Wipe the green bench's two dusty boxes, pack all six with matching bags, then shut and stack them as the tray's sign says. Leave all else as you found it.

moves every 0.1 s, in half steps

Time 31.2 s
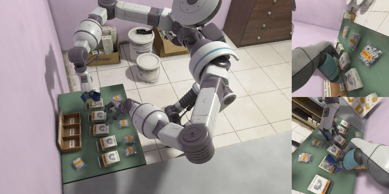C548 R422771503494595529520530407000t520549654i531564655m505563654e444699616 L449791475437576485522500403051t521491653i521393655m509446593e552701372

R459500626502504500500e531508598 L452492625503504493500
R459504626e534510595 L452494623502504491500
R458500624500504500500e540502594 L449492619503504493500
R465500608e537500578 L459492607501504494500
R474502586 L469496585501504496500
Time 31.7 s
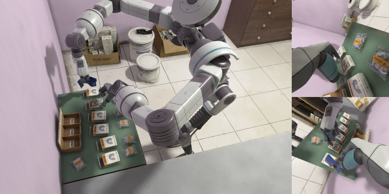C548 R412771533494595529518530406000t520549654i531564655m505563654e453700640 L438790505442580488519499402051t521491653i521393655m509446593e520700389

R485502550 L483498548
hold
hold
hold
R500500500502502500500
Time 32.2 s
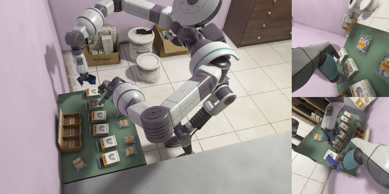C548 R411771536494595530518531406000t520549654i531564655m505563654e455701644 L437790509442581489518500402051t521491653i521393655m509446593e515700393

hold
hold
hold
R508498466 L500534498
R517498430e474492450 L500566500
